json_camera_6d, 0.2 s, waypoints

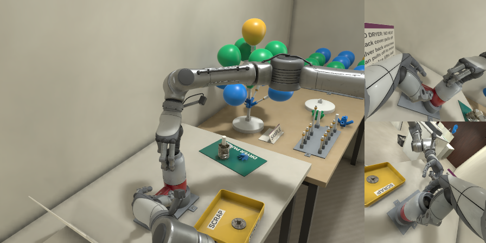R -28 116 1004, 3 88 47, -30 45 -84, 65, tips 12 10 134, 26 91 135, 6 92 135, -11 46 60. L -63 194 895, 28 -13 95, 96 10 -27, 30, tips 13 -19 134, 16 -82 135, 7 -47 81, -11 -43 72. Base. Camera 735, -4 -89 -46
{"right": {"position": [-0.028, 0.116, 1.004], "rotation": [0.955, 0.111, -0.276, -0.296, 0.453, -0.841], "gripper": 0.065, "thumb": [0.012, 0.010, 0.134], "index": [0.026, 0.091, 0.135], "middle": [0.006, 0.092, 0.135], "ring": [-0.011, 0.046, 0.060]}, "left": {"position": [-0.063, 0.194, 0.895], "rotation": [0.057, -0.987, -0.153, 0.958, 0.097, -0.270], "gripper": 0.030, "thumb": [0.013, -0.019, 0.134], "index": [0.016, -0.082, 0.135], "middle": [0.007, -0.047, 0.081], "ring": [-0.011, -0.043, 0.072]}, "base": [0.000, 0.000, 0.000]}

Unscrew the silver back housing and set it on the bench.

{"right": {"position": [-0.028, 0.117, 1.003], "rotation": [0.998, -0.013, -0.066, -0.052, 0.470, -0.881], "gripper": 0.050, "thumb": [0.015, 0.055, 0.123], "index": [0.024, 0.067, 0.132], "middle": [0.006, 0.069, 0.130], "ring": [-0.011, 0.045, 0.061]}, "left": {"position": [-0.064, 0.194, 0.894], "rotation": [0.056, -0.986, -0.156, 0.958, 0.097, -0.271], "gripper": 0.030, "thumb": [0.013, -0.019, 0.134], "index": [0.016, -0.083, 0.135], "middle": [0.007, -0.047, 0.081], "ring": [-0.011, -0.043, 0.072]}, "base": [0.000, 0.000, 0.000]}
